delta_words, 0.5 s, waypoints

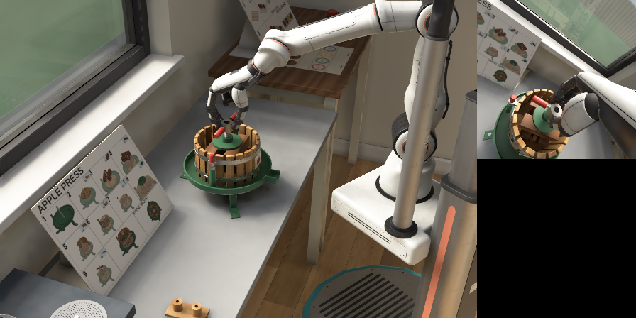R -33 913 1555, -2 100 -2, -90 -1 44, 27, tips 20 45 176, 33 93 177, 8 94 177, -15 61 79, -31 60 72. Base. Camera 1148, 0 56 83, 100 0 0

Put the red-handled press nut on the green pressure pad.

R left 1 down 2 near 1 tipaway 1 cw 29 tipright 1 close 14t502519494i498488497m501489496r500500500l501500500 B500500500
